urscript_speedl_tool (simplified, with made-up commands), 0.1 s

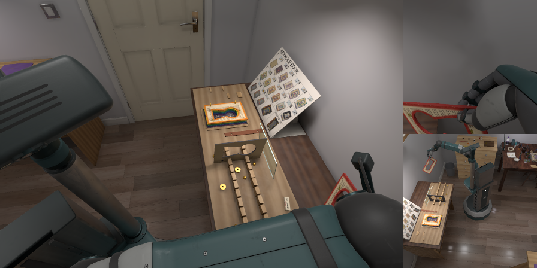R 318 398 110, 17 89 43, 93 0 -37, 0, tips 15 39 125, 24 54 125, 7 53 125. Base. Camera 811, -1 77 63, 100 2 0

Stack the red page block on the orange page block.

speedl(in_tool([0.000, 0.000, 0.000, 0.00, 0.00, 0.00]), a=5)
rq_move(255)
set_thumb([0.000, 0.000, 0.000])
set_index([0.000, 0.000, 0.000])
set_middle([0.000, 0.000, 0.000])
set_base([-0.228, 0.000, 0.01])
